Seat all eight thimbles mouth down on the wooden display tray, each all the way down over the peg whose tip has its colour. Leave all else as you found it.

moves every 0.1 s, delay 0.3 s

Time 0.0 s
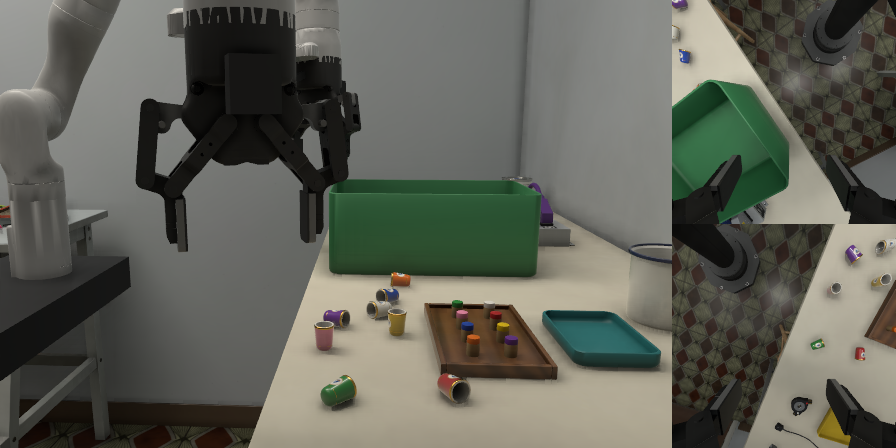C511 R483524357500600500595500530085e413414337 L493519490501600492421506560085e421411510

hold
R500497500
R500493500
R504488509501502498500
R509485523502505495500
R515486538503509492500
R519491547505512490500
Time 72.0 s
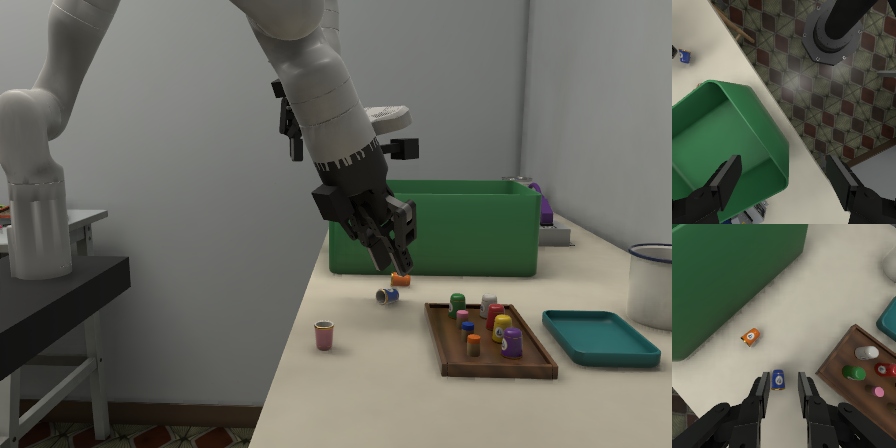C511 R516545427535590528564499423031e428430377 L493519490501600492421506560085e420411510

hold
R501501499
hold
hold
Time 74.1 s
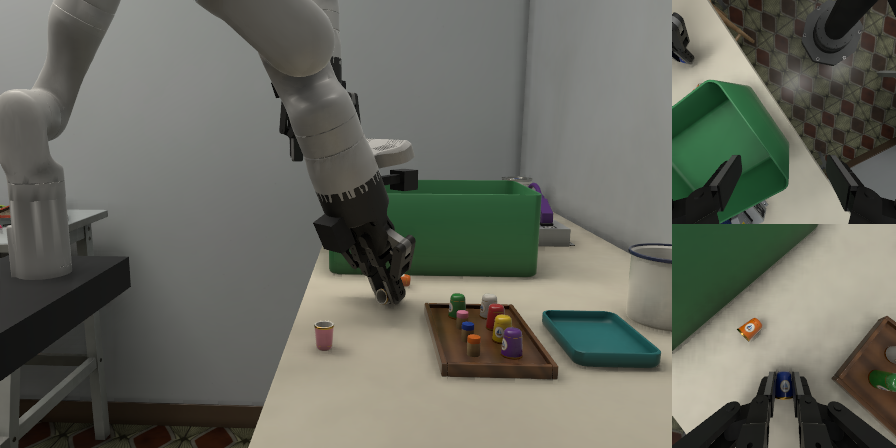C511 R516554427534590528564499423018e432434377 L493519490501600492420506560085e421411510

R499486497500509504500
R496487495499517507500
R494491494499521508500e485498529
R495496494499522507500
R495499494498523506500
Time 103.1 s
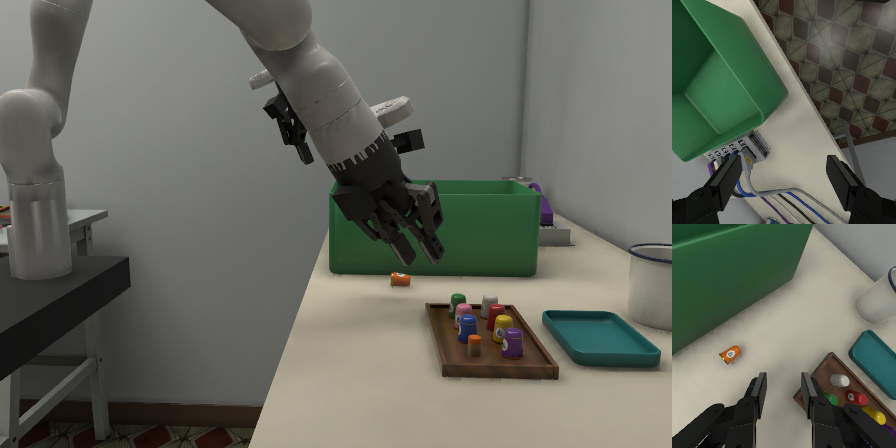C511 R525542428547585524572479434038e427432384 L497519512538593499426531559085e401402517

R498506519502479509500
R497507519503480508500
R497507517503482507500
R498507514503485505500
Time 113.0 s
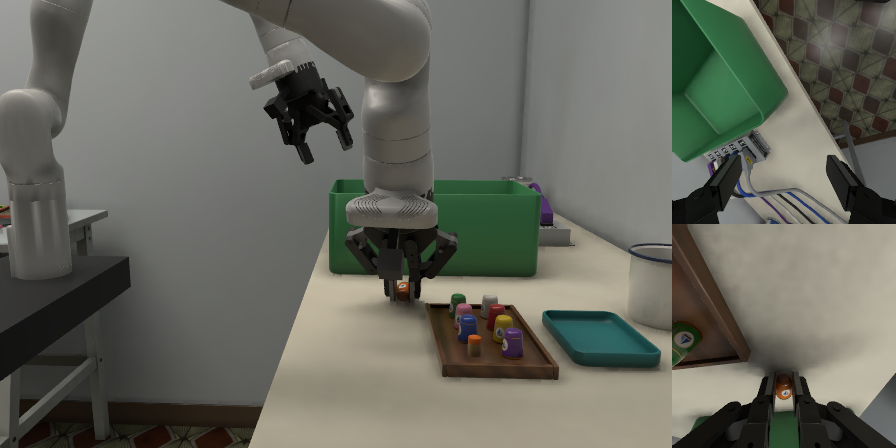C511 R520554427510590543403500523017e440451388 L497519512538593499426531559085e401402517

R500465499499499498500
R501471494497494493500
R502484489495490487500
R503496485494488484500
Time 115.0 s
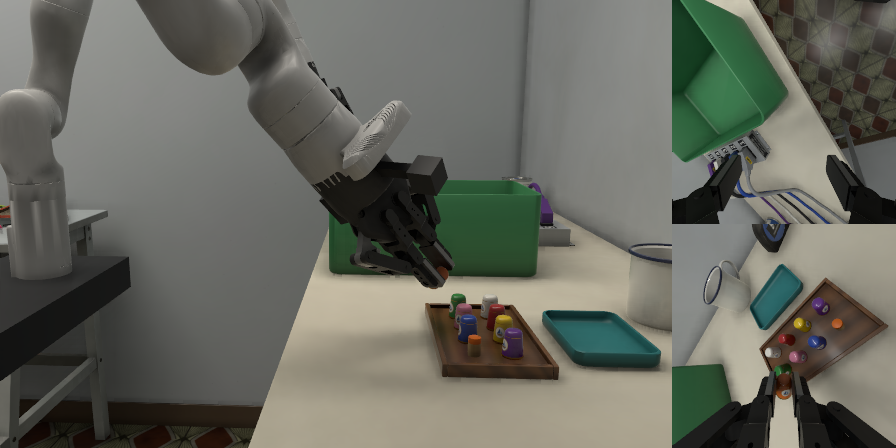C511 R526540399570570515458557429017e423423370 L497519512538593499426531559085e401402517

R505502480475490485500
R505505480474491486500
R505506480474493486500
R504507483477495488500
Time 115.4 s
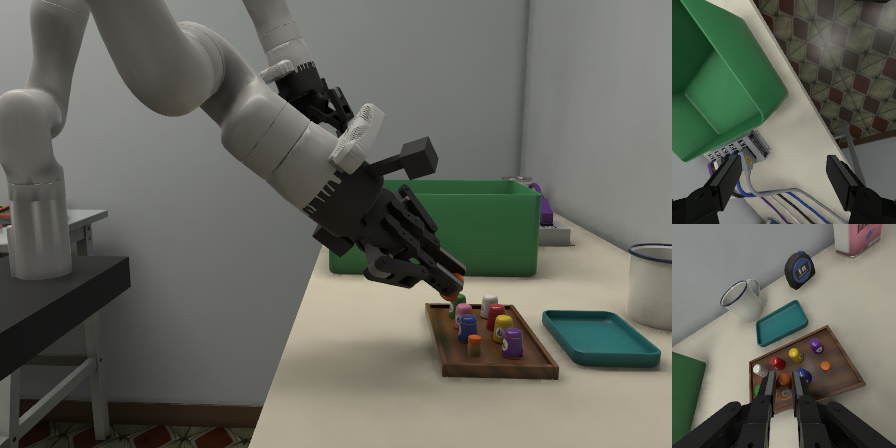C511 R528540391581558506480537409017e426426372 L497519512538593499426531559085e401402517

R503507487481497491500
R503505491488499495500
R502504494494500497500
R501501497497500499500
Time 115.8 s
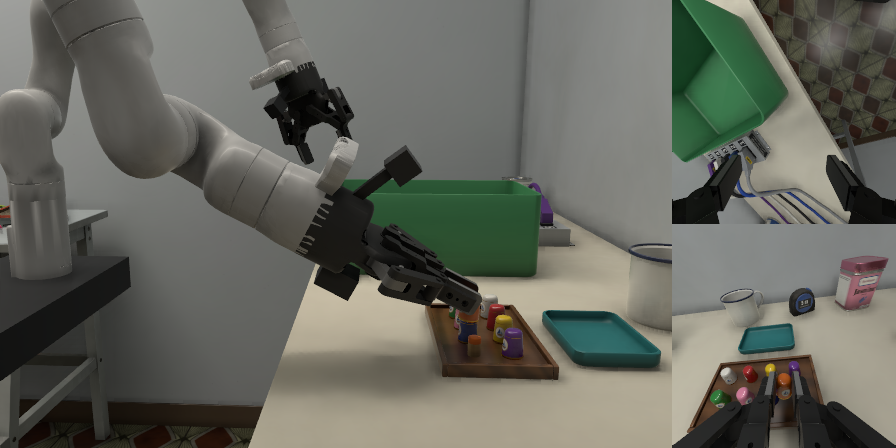C511 R530543383590543495493504400017e429434384 L497519512538593499426531559085e401402517

R500502499499500500500
hold
hold
hold
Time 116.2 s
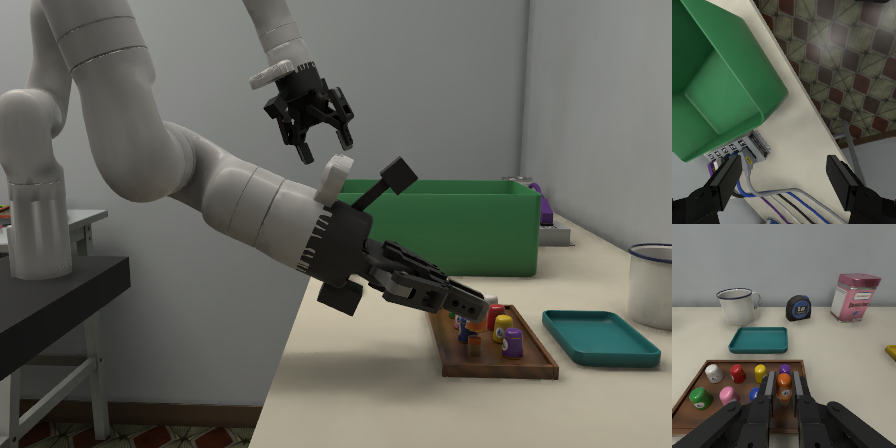C511 R530544382591541494493500400017e430437387 L497519512538593499426531559085e401402517

hold
R499501500500500499500
R498503500500500497500
R498506500
R499506500
R500505500
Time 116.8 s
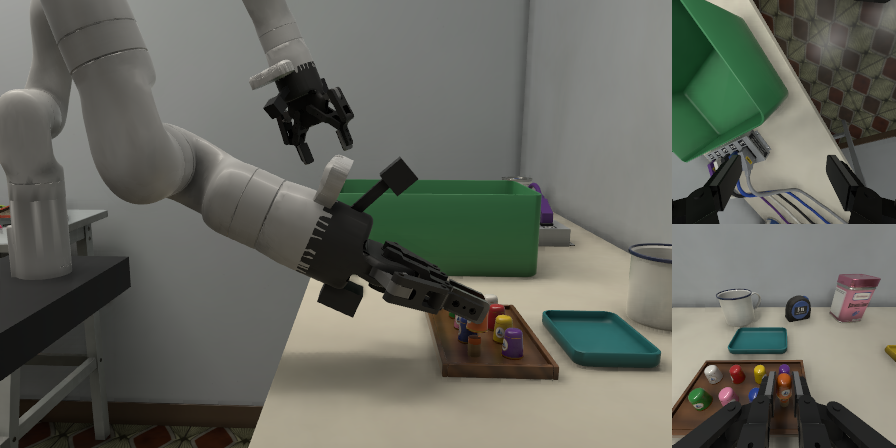C511 R530544382592539494493500400017e431438388 L497519512538593499426531559085e401402517

R500506500
R501505500
R500505500
R500506500
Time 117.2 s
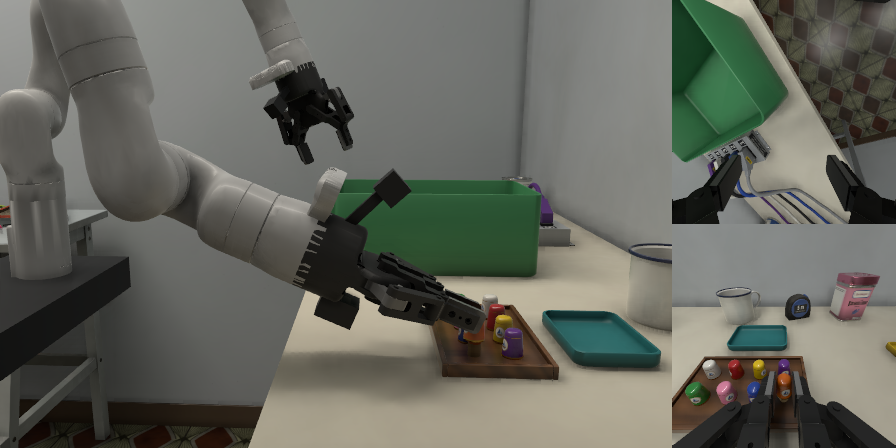C511 R530546382592538494493500400017e433441388 L497519512538593499426531559085e401402517

R500507500
R500505500500500500510
R500503500500500500508
hold
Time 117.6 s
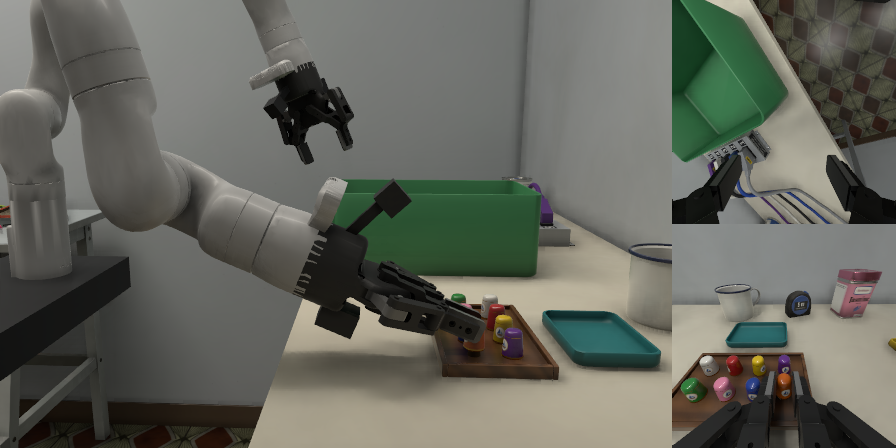C511 R530549382592538494493500400017e434443389 L497519512538593499426531559085e401402517

hold
R500500500
hold
hold
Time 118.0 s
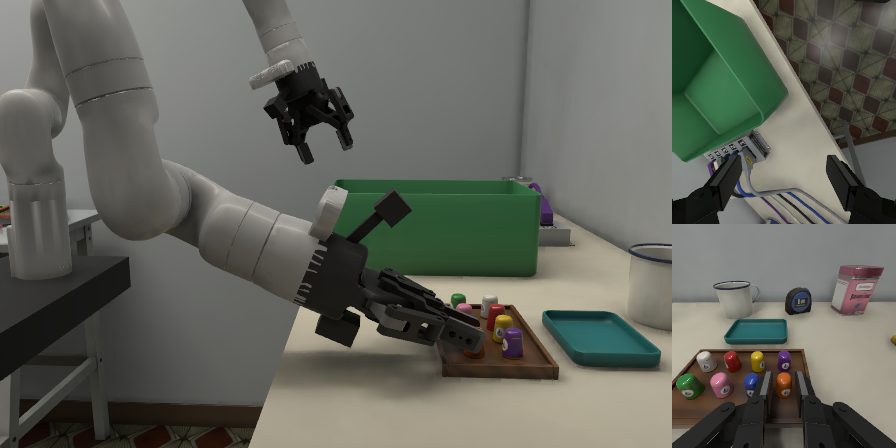C511 R530550382592538494493500400025e435444389 L497519512538593499426531559085e401402517

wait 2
R500495500
R500488500
R500474500
R498464500500499501500
R495461500501499505500
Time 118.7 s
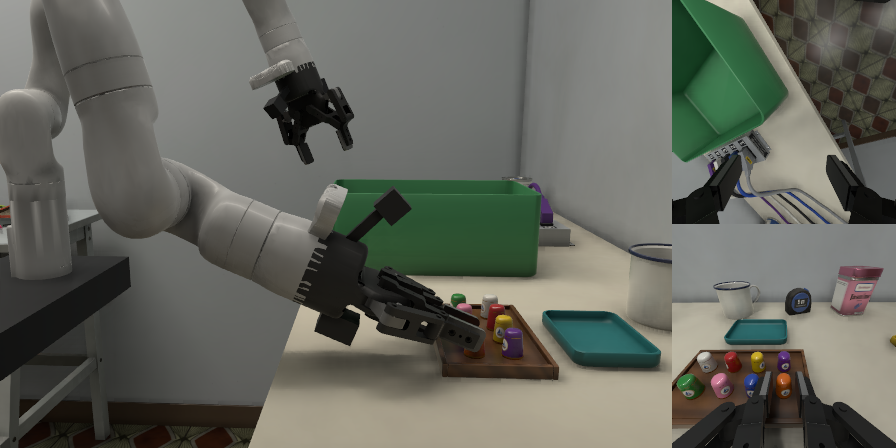C511 R530548382592538494493500400025e433442389 L497519512538593499426531559085e401402517

R491467500501498510500e468458476
R488475500502497512500e470463474
R487482500502498512500e472471479
R486489502502497513500e476478485
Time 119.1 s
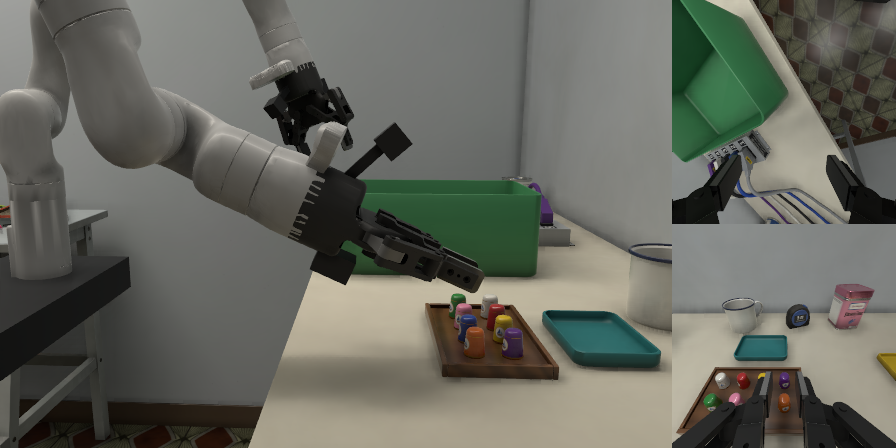C511 R528532382589545496495500400025e422426382 L497519512538593499426531559085e401402517

R487491502503497513500
R487495499502497514500
R486498500502497514540
R486498500503497514540
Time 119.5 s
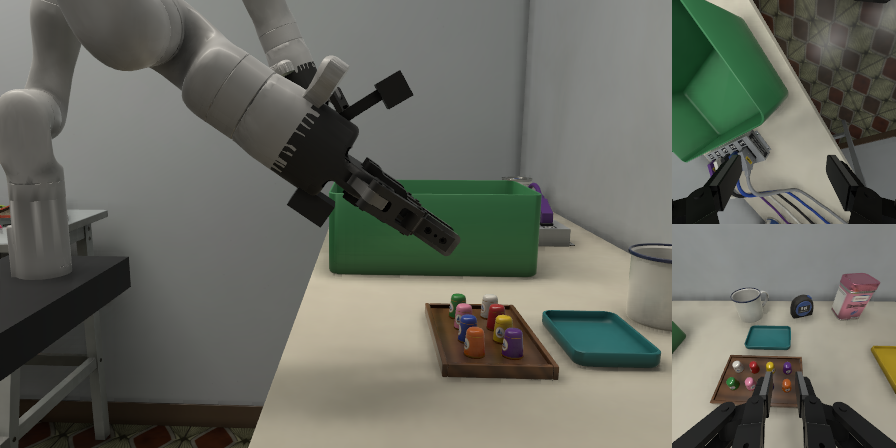C511 R521527383579561501499503400025e411415375 L497519512538593499426531559085e401402517

R486499501503497514540
R487499500502497514540
R486500501502496514540
R489500500502497511536
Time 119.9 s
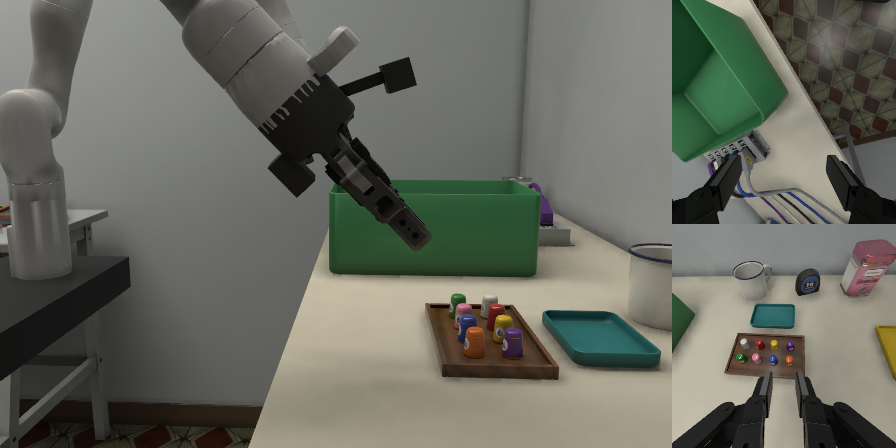C511 R515526383565576507502507400035e406412372 L497519512538593499426531559085e401402517

R492500499501499508500
R495501500501499506500
hold
hold
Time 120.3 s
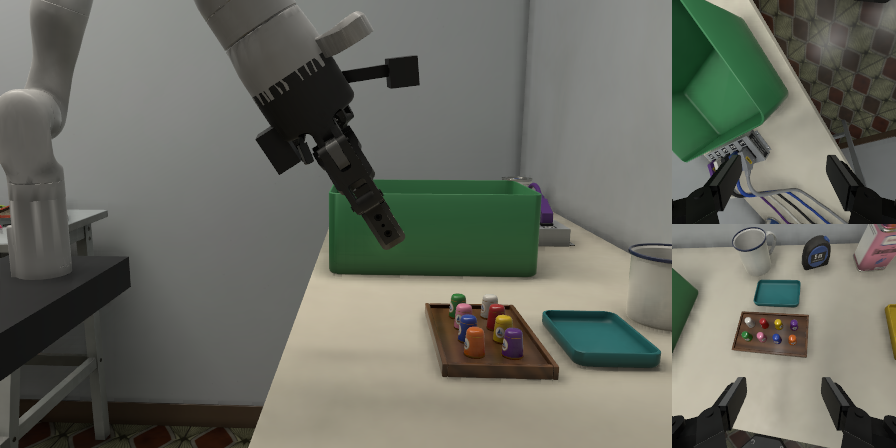C511 R510525383550586512505510401085e405411371 L497519512538593499426531559085e401402517

R499500501
hold
hold
hold
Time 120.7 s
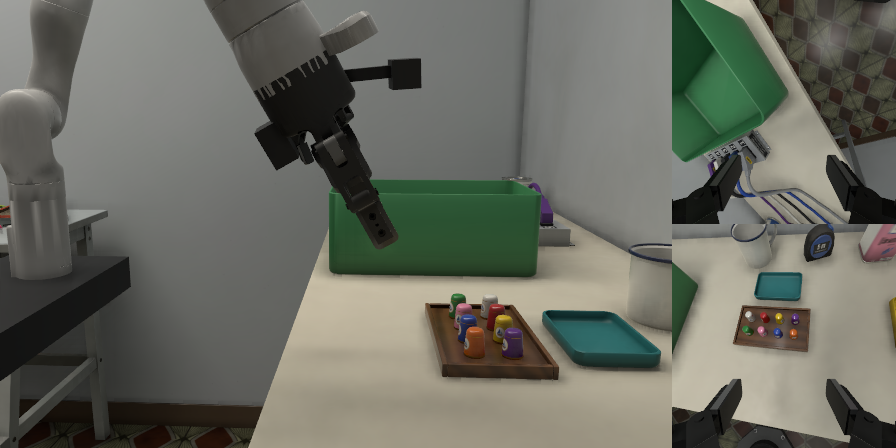C511 R509526383549587512506511401085e406411371 L497519512538593499426531559085e401402517

hold
hold
hold
hold
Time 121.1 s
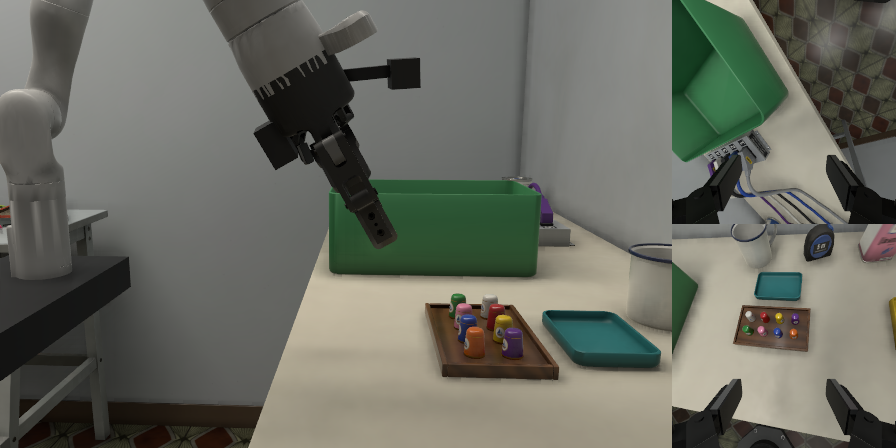C511 R509525383549587512506511401085e406411370 L497519512538593499426531559085e401402517

hold
hold
hold
hold
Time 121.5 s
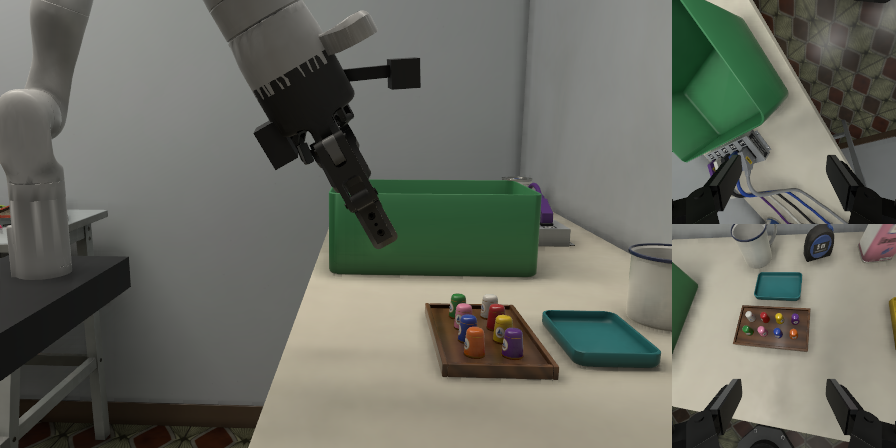C511 R509525383549587512506511401085e406411370 L497519512538593499426531559085e401402517

done
